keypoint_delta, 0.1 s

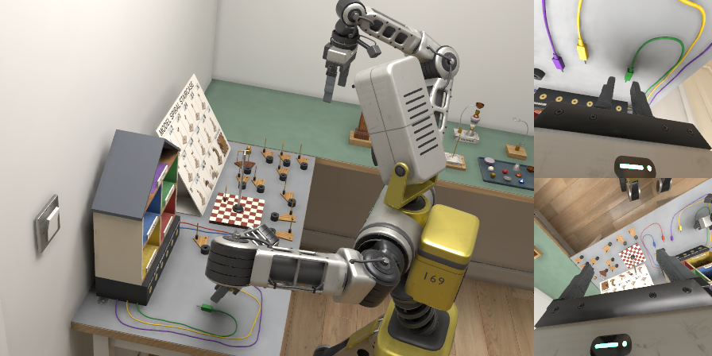R 259 668 1493, 0 100 0, -40 0 -92, 110. L 12 1086 1149, -42 90 9, -20 0 -98, 28. Base. Camera 1142, 7 54 84, 99 -12 0

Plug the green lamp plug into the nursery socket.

R500500501 L499502488501501500502501500
